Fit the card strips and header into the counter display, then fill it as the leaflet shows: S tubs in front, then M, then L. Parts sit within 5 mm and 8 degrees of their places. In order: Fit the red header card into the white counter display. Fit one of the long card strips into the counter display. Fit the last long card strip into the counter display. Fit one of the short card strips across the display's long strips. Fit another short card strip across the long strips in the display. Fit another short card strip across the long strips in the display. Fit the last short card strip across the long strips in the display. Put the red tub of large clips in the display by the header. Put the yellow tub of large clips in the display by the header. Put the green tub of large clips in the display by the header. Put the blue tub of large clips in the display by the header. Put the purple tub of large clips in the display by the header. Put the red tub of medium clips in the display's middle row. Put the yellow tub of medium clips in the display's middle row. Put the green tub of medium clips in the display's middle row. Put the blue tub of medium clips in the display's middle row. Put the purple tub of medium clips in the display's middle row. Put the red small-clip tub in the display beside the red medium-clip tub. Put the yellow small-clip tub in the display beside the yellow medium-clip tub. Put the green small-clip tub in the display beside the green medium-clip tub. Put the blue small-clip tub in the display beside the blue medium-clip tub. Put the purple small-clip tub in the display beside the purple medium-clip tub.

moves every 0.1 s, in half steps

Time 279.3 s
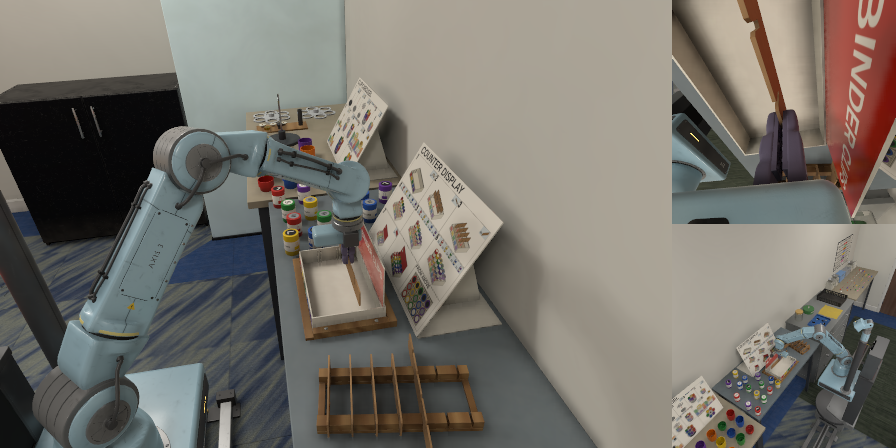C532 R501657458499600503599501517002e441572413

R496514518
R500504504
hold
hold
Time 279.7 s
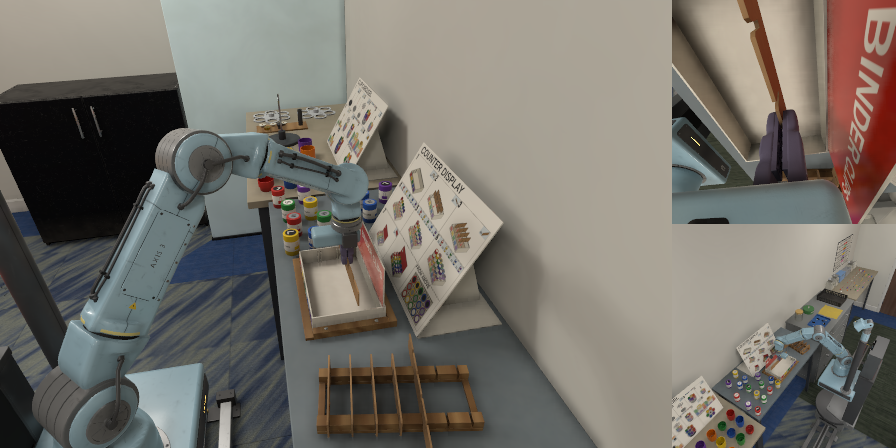C532 R500658459499600503599501517002e441573414

R500504500
R498510500502500498500
R498512500
R498508500
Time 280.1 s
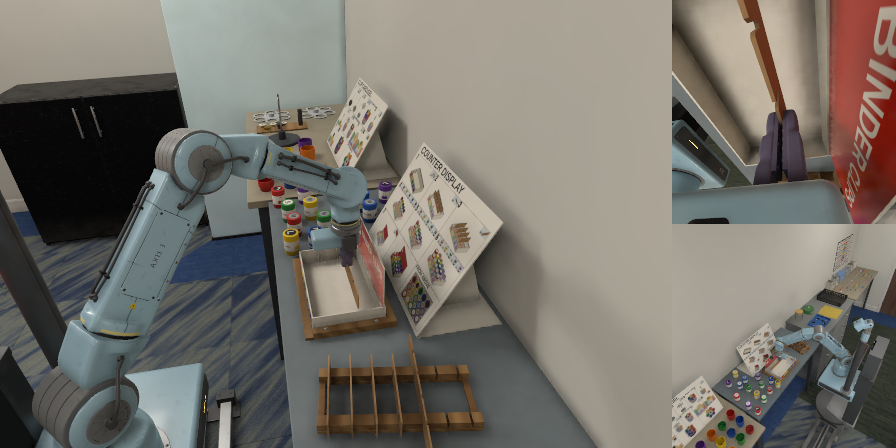C532 R500660459500600504599500517002e441573414

R500506500
hold
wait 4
R500502500
R500506500
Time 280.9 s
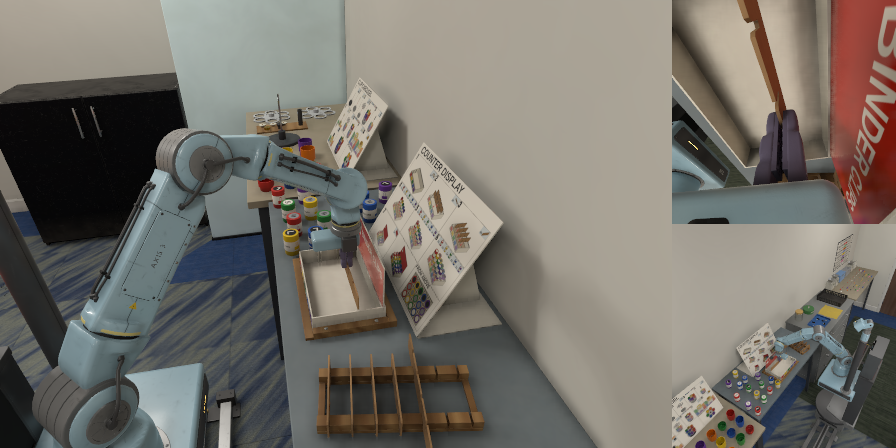C532 R500661459500600504599500517002e441573415

R500510500
R500510496
R500508496
R500510498
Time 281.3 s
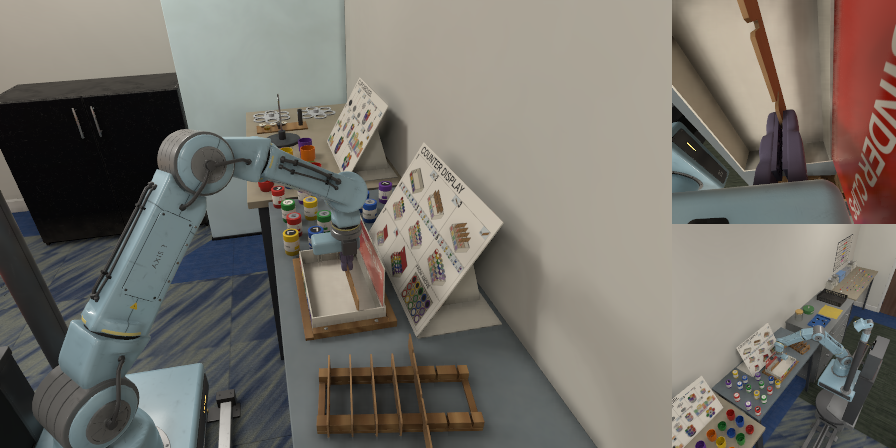C532 R500663459500600504599500517002e442574415

R500512500
R500512500498500500500
R500512500
R500512502496498500500
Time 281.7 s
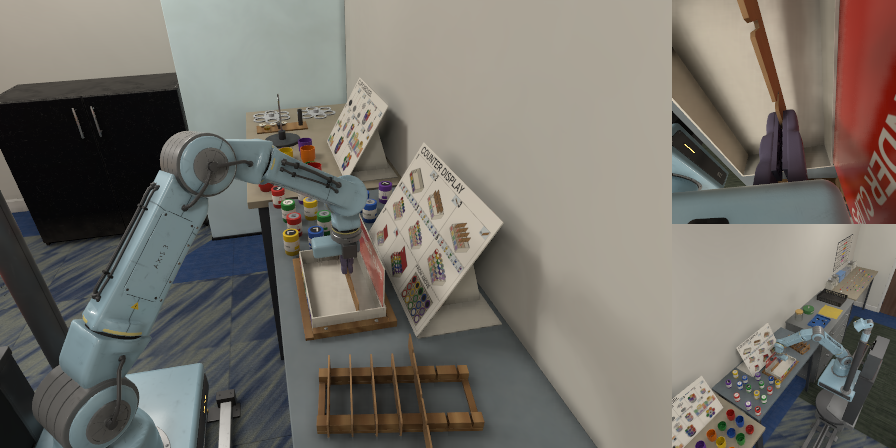C532 R500665459500600503599500517002e442575416

R500510502
R500510502496500500500
R500510500
R500512500
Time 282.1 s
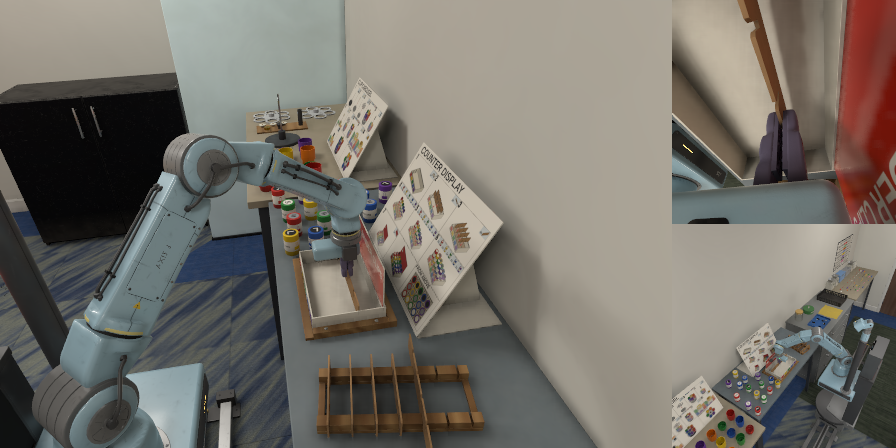C532 R500667459500600501599500517002e442576418

R500512500
R500512500
R500510500
R500508500
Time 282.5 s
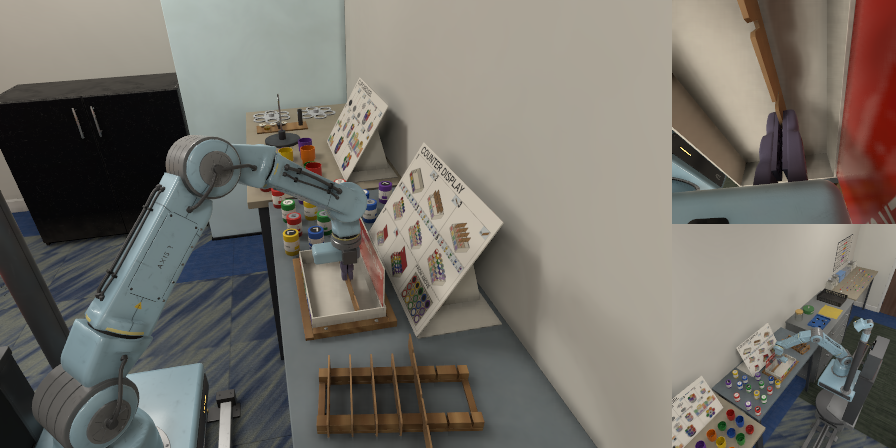C532 R500670459500600500599500517002e443577418

R500508500
hold
hold
hold
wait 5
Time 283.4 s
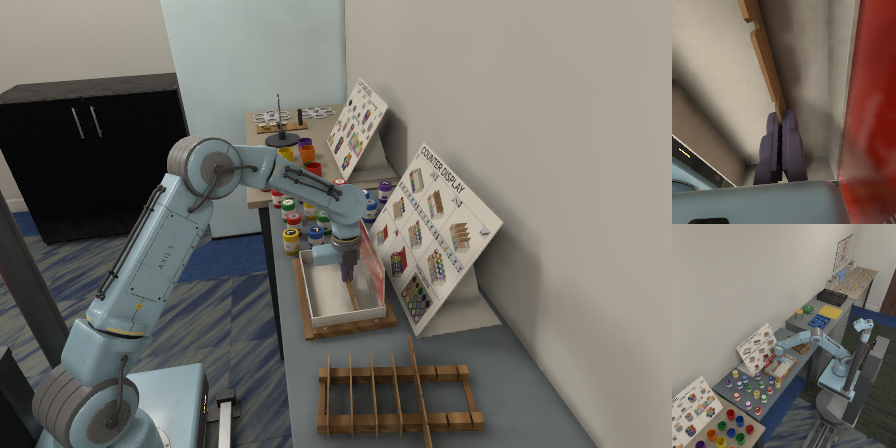C532 R500671459500600500599500517002e443578419

R500500500500500500510
R500500500500500500509
hold
hold
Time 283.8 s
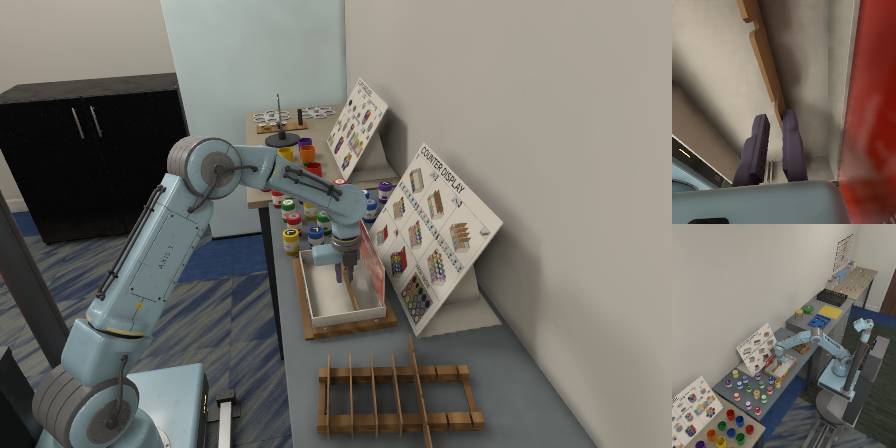C532 R500671459500600500599500517015e443578419

R500492500
R502478500
R506464487
R509458457
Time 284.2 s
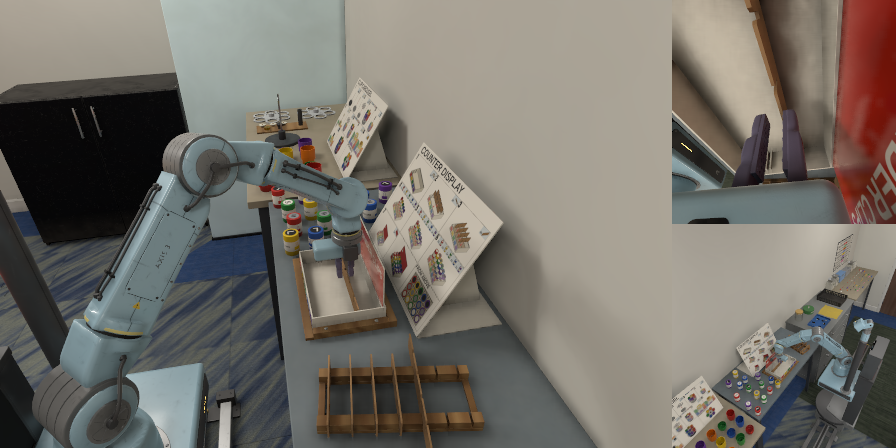C532 R501667458500600500599500517015e442576417

R512458429500502502500
R514464415
R515472409500504500500
R515478405500506500500
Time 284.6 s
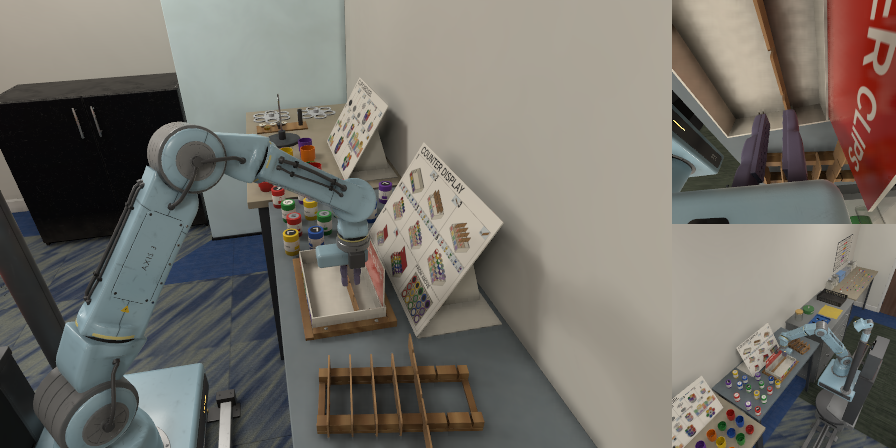C532 R504658438500600501599500515015e441568406

R518484399500506500500
R518492399500506500500
R515498403498508502500
R515504403498510502500
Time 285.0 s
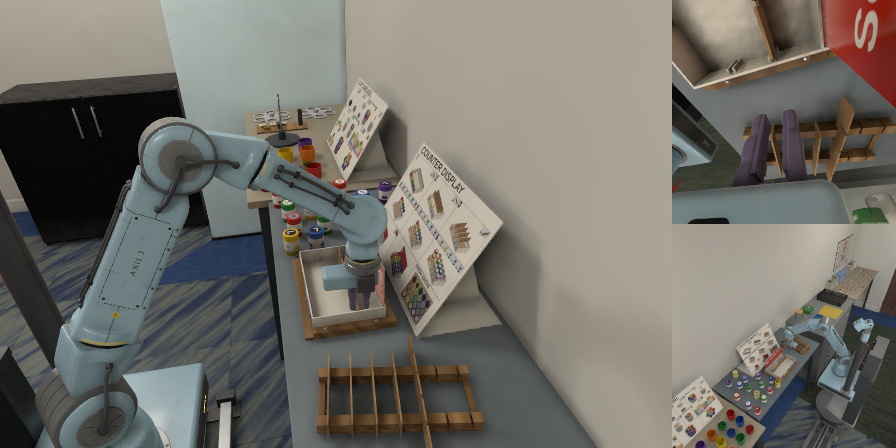C532 R508657417499600500600501510015e442563396

R522510402500512500500
R527512403500512500500
R537512408500510500500
R544512413500508500500
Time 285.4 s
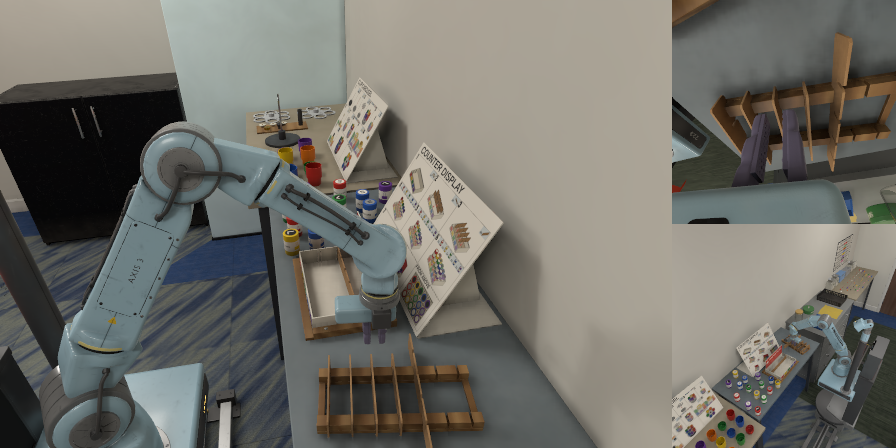C532 R515659396500600501600500502015e447563389

R556512420500506500500
R564510431500504500500
R565510441
R555508458
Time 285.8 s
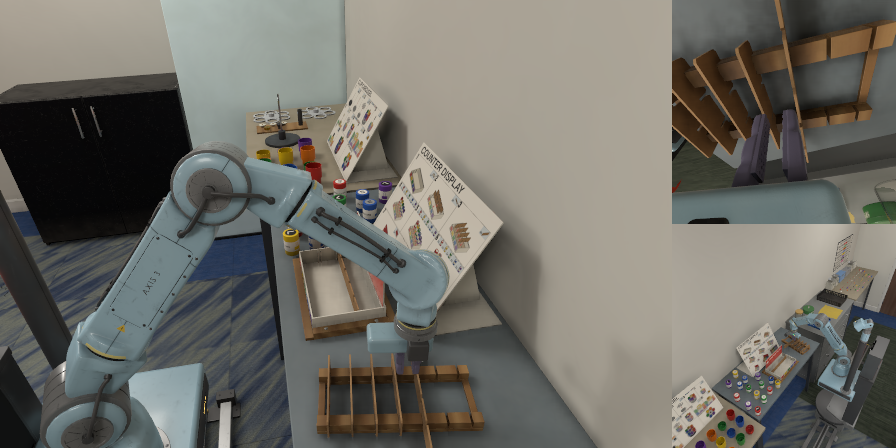C532 R529662382499600501600501499015e458568384

R537504476
R517502490
hold
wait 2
R500500500500502500500
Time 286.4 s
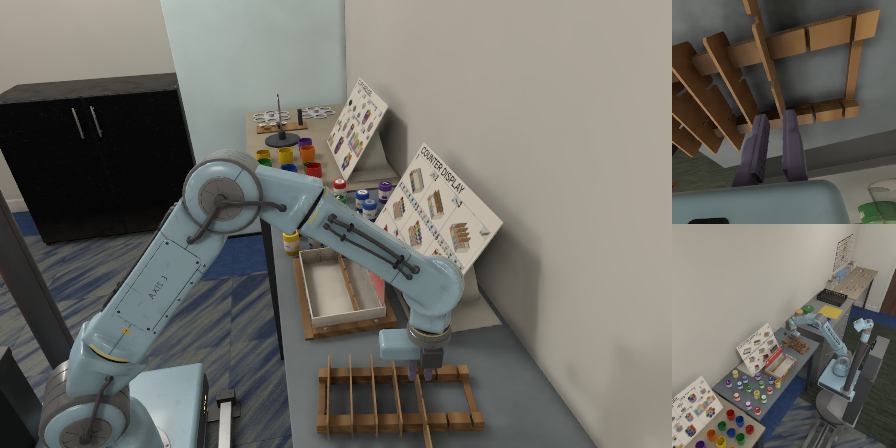C532 R532662380500600501600500499015e461571382

R500502500
R500514500
R498528502
R496532502
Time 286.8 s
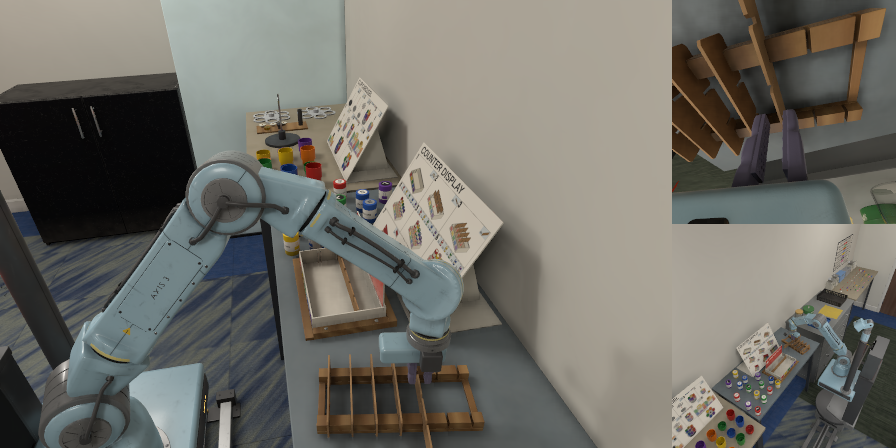C532 R532665380499600501600501498015e462572383

R496526502
R494520499
R494516499
R496508500
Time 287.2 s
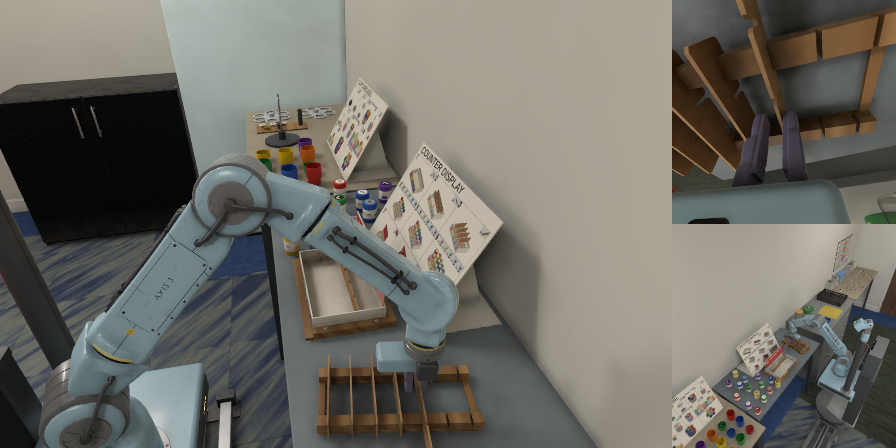C532 R531670380499600501600501498015e464573383

hold
hold
hold
hold
R500500502
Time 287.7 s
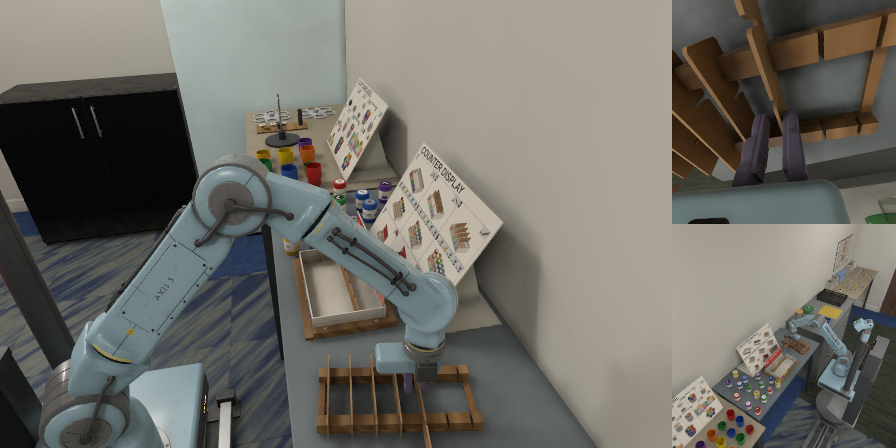C532 R531670380500600501600501498015e464573383

hold
R500500502
hold
hold
R500500500498500500485
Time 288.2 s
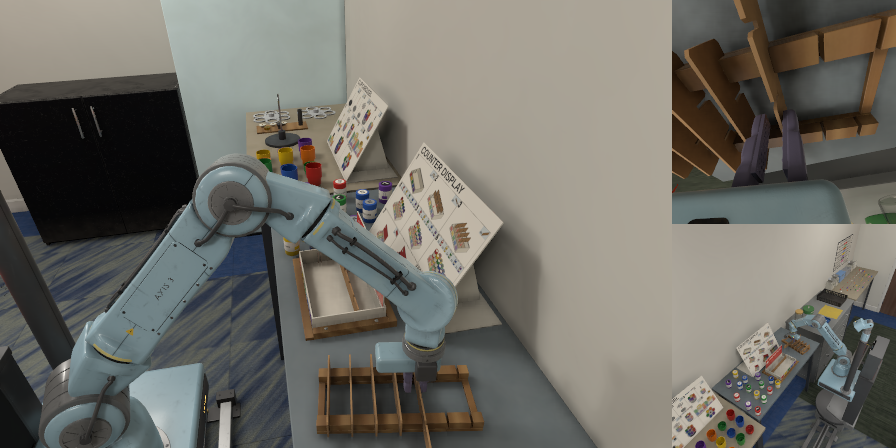C532 R531670380500600501600500498015e464573384

hold
hold
hold
hold
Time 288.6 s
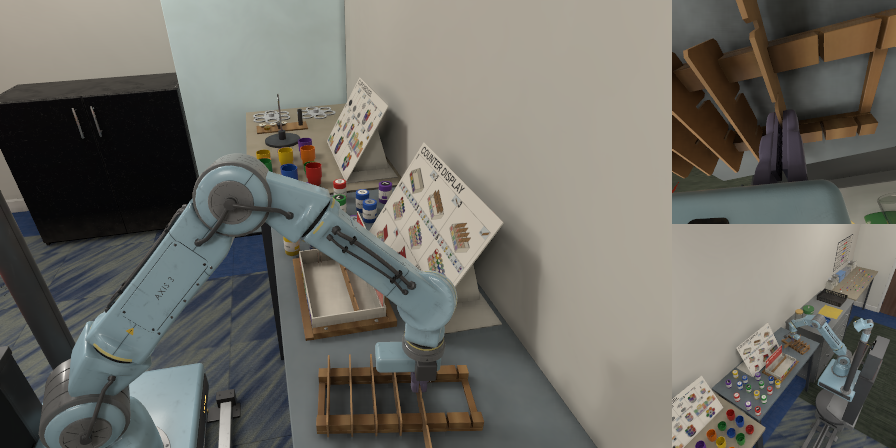C532 R531670380500600500600500498002e464573384

hold
R500498500
R500486500
R500470500
R498454504
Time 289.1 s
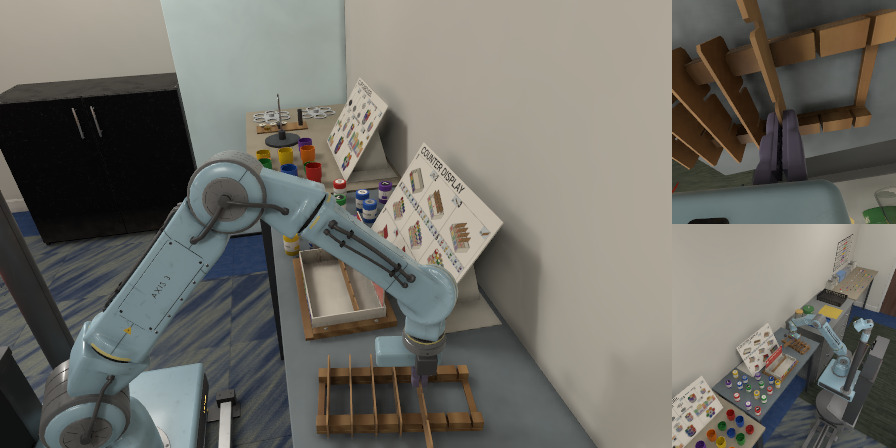C532 R530666380500600500600500498002e462572384

R491446507
R478434520502498500500
R464430536
R451438555500496500500
